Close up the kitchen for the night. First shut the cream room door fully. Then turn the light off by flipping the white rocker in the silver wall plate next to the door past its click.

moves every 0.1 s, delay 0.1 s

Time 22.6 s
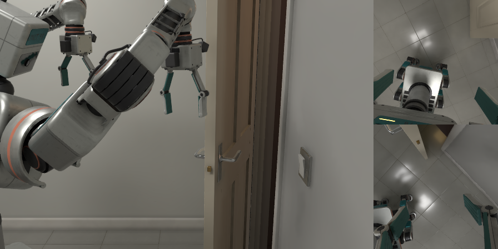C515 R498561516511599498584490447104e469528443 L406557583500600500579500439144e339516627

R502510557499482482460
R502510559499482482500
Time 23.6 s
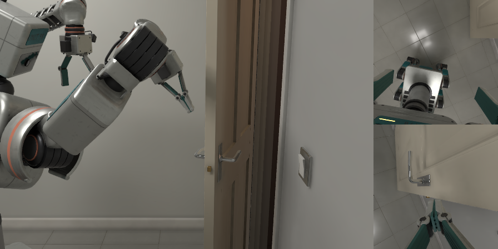C515 R502568560555583508584446490000e474517471 L406557583500600500579500439144e339516627

R525504531500488488500
R529503517500492491500
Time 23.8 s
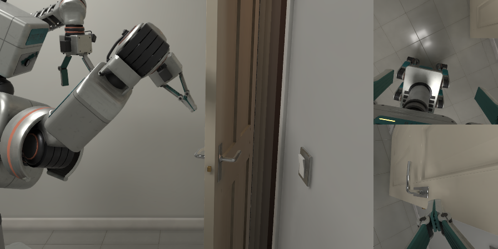C515 R505569566560580511580440497000e475517475 L406557583500600500579500439144e339516627

R530502504500495494500
R529501497499498496500
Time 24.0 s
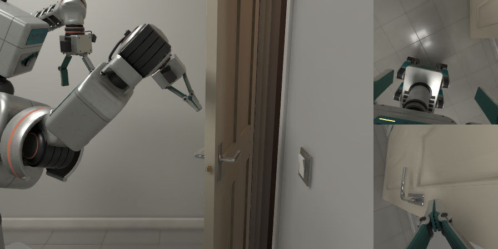C515 R509569568562577513578437499000e475518475 L406557583500600500579500439144e339516628

R529501492499500497500
R530500491498501496500
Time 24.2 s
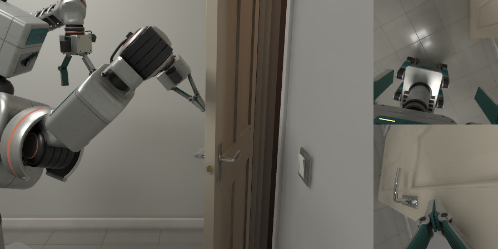C515 R513570567563576513577436500000e476519474 L406557583500600500579500439144e339516628

R535500489498502495500e506508495
R542500487497503495500
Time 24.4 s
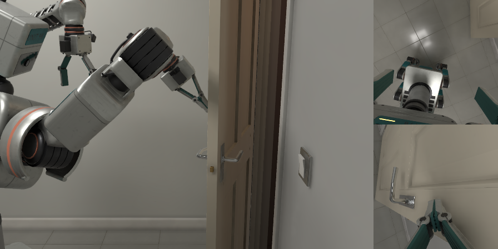C515 R518570566565575512576435500000e477520473 L406557583500600500579500439144e339516628

R546500487497503494500
R549500487497503494500
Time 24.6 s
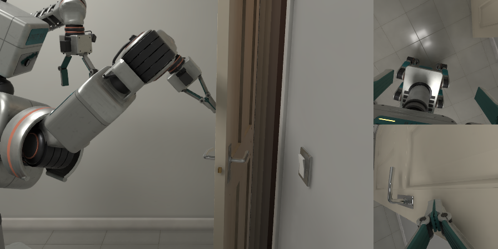C515 R524570564567574510574433500000e478521473 L406557583500600500579500439144e339516628

R551500487496503494500
R553500487496503494500
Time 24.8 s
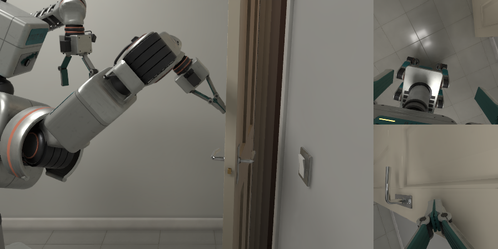C515 R532570562569572507572431500000e479522473 L406557583500600500579500439144e339516628

R552500488497503495500
R550501489497502495500
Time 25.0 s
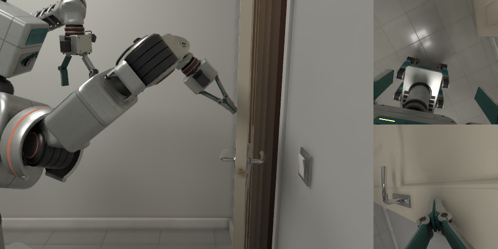C515 R540570560571570505570429501000e480523473 L406557583500600500579500439144e339516628

R547501490498502496500
R544501491
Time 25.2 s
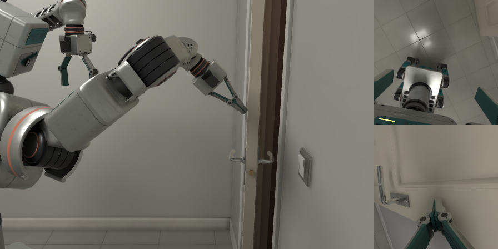C515 R547570558573568503568427501000e481524474 L406557583500600500579500439144e339516628

R540501492499501498500
R536501494
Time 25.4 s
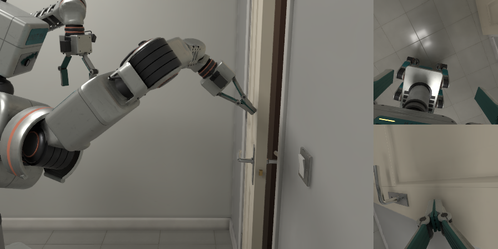C515 R553570557574568502568426501000e482525475 L406557583500600500579500439144e339516628

R531501495
R527501496
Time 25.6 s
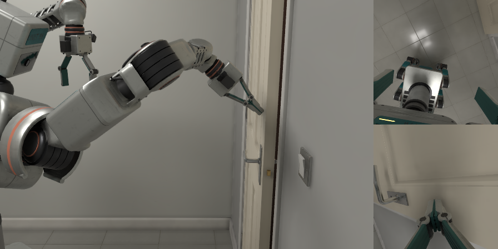C515 R558570556574567502567426501000e483526475 L406557583500600500579500439144e339516628

R522501497
R518500497
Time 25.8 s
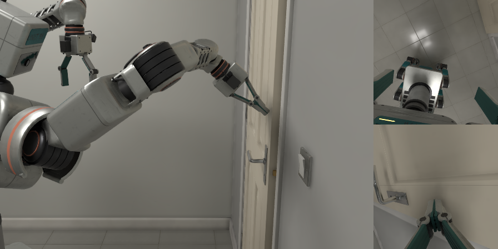C515 R562570556574567502567426501000e483527476 L406557583500600500579500439144e339516628

R514500498
R512500499
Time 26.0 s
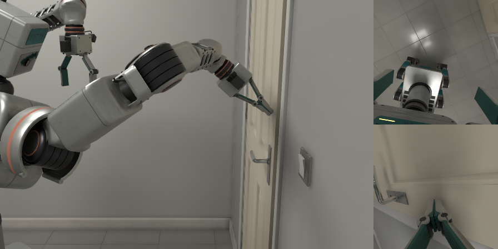C515 R564570556574567502567426501000e484528476 L406557583500600500579500439144e339516628

R511500499
R514500499
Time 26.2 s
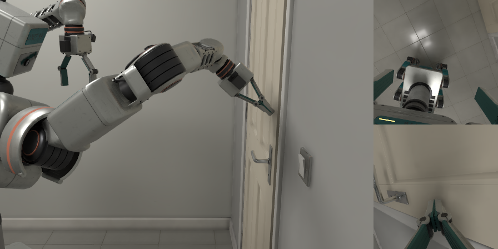C515 R564570556573568502568427501000e484528477 L406556583500600500579500439144e339516628

R517500498
R517500498
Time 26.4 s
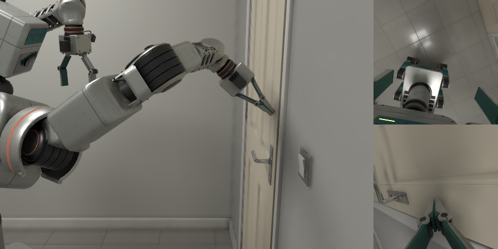C515 R566570555573568502568427501000e484528477 L406557583500600500579500439144e339516628

R515500498
hold
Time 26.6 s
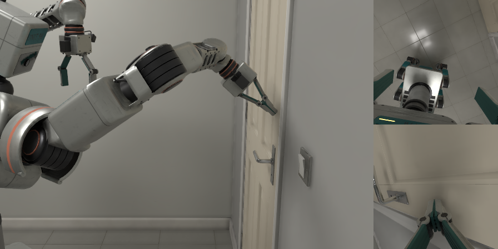C515 R568570555574568502568426501000e485528477 L406557583500600500579500439144e339516628

hold
hold
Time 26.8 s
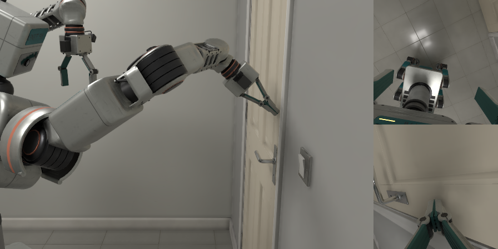C515 R568570555574568502568426501000e485529478 L406557583500600500579500439144e339516628

hold
R497500496
R488501493
R475503483497500499500e495499478
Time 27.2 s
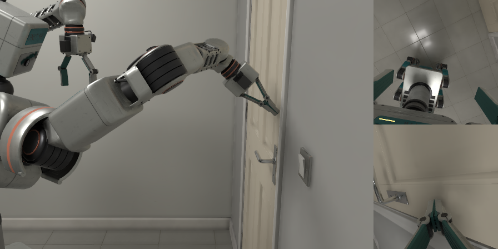C515 R568570555574567502567426501000e484529476 L406557583500600500579500439144e339516628

R463504473494499500500
R458505458491499500500
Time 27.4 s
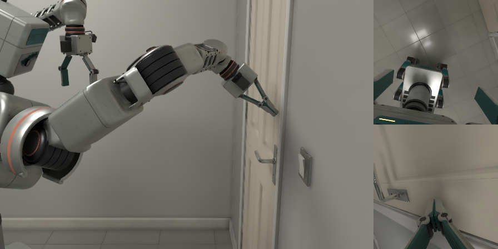C515 R564571552574567501567426502000e483528472 L406557583500600500579500439144e339516627

R460508445488499500500
R466511434487500501500
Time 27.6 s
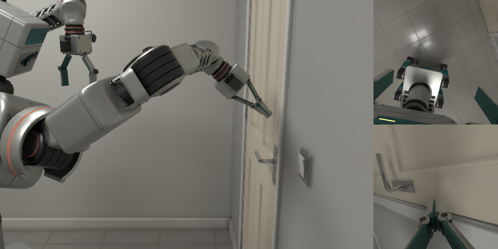C515 R558571546575567499567426506000e481528465 L406557583500600500579500439144e339516628

R472512428486500501500
R479512424485500501500
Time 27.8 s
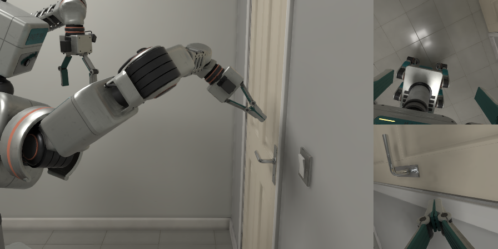C515 R553573536575566495566426511000e479529457 L406557583500600500579500439144e339516628

R485513422485500501500
R491513421485500501500
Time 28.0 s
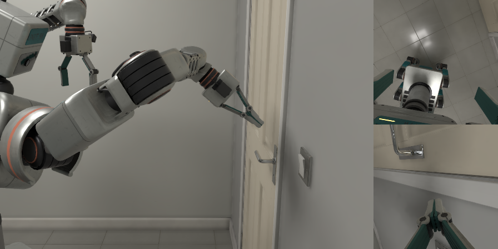C515 R550574525575566490566427517000e476531448 L406557583500600500579500439144e339516628

R496513420485500501500
R501512420484500501500
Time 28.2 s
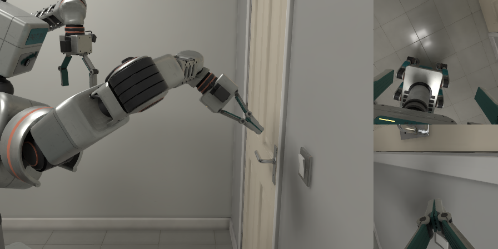C515 R548576513575565486566429522000e472534440 L406557583500600500579500439144e339516628

R506512420484500501500
R512511423486500501500
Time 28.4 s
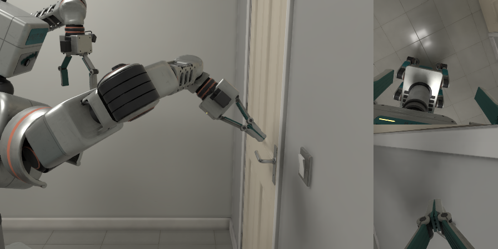C515 R549578501575564482566431528000e467536433 L406557583500600500579500439144e339516628

R517511428488500501500
R523509439491500500500
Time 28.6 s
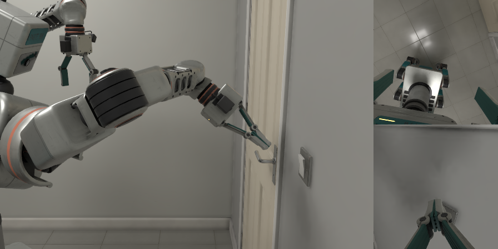C515 R550580490575563478566433534000e462537428 L406557583500600500579500439144e339516628

R526507451
R527505468496501500500
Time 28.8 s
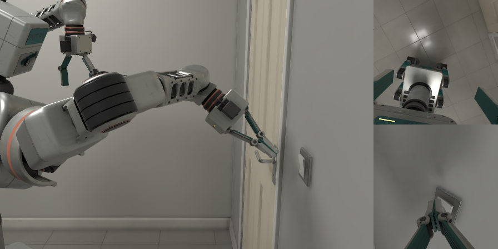C515 R554581480575562475566435537000e460538425 L406557583500600500579500439144e339516628

R525503482
R521502492
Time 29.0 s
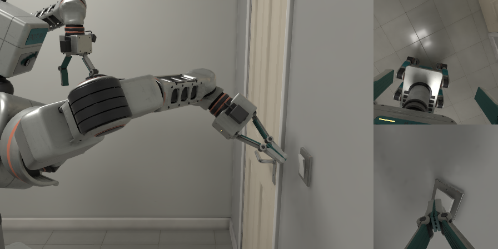C515 R558582475574561474567436538000e460539425 L406557583500600500579500439144e339516628

R518501497
R516499499
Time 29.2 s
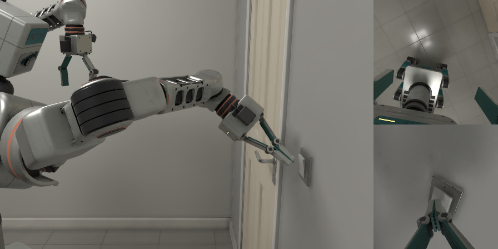C515 R561582474574561473567436538000e461540425 L406557583500600500579500439144e339516628

R514499499
R510500500
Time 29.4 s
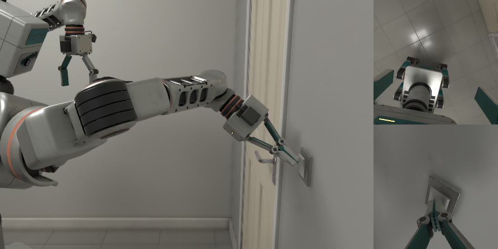C515 R563582474574561473567436538000e463540426 L406557583500600500579500439144e339516628

hold
hold
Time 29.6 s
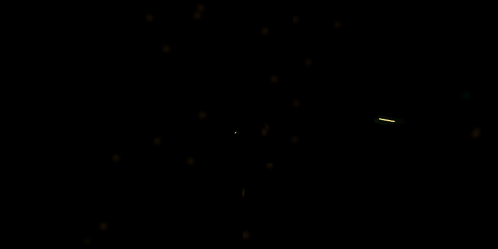C515 R564582474574562472567436538000e463541427 L406557583500600500579500439144e339516628

hold
R497499500
R487497500500499499540
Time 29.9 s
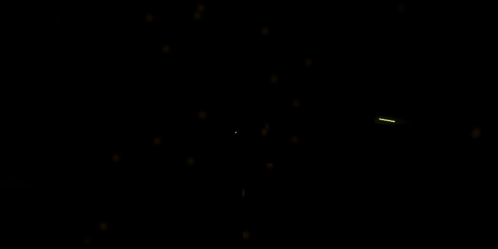C515 R564582474574562472567436538000e463541427 L406557583500600500579500439144e339516628

R471494500500499499540
R455491500500500500540
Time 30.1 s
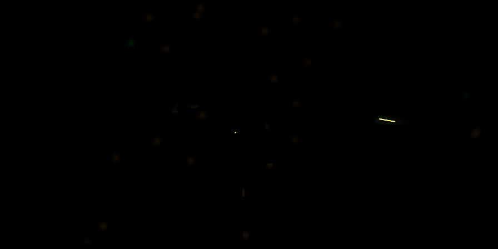C515 R563582474574561473567436538005e461540425 L406557583500600500579500439144e339516628

R446488499500500500540
R445489499500500501540
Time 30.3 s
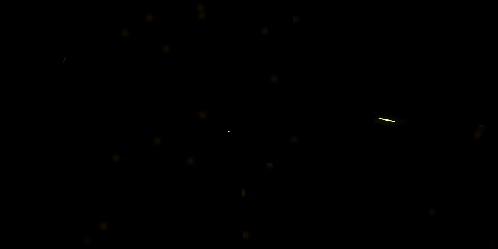C515 R556580474575561473566435538045e456537423 L406556583500600500579500439144e339515627

R454492500500500501540
R464494500500500501540
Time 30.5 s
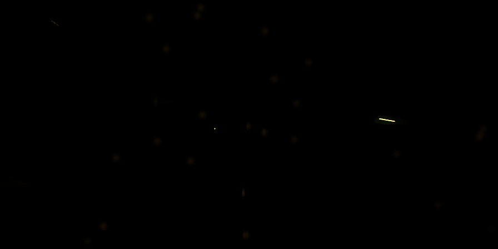C515 R548578474575561473566435538086e451535421 L406557583500600500579500439144e339516628

R478496500500500501540
R489499499500501501536
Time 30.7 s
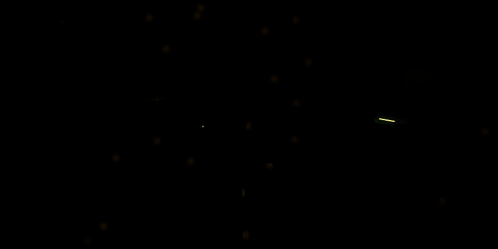C515 R542577474575561473566436538120e448534420 L406557583500600500579500439144e339516627

hold
R499500500
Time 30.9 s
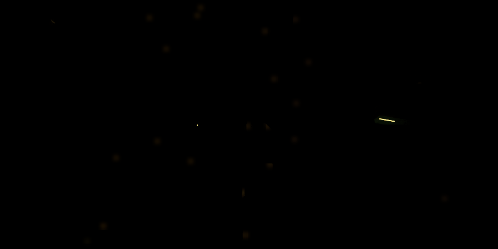C515 R541577474574561473567436538144e448534420 L406557583500600500579500439144e339516628

R500500500500500500500
hold
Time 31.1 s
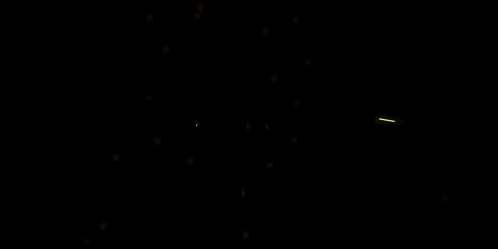C515 R540577474574561473567436538144e448534420 L406557583500600500579500439144e339516628

R500500500
hold
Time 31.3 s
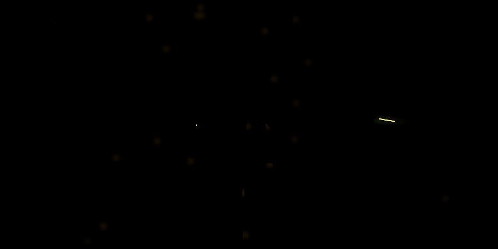C515 R540577474574561473567436538144e448534420 L406557583500600500579500439144e339516628

hold
hold
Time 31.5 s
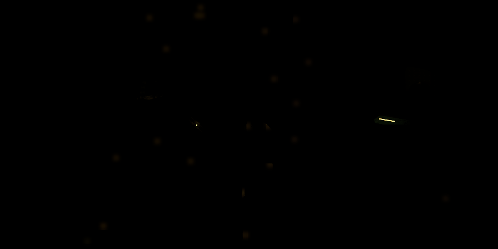C515 R540577474574561473567436538144e448534420 L406557583500600500579500439144e339516628

hold
hold
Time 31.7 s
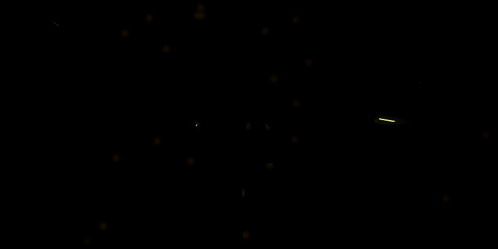C515 R540577474574561473567436538144e448534420 L406557583500600500579500439144e339516628

done
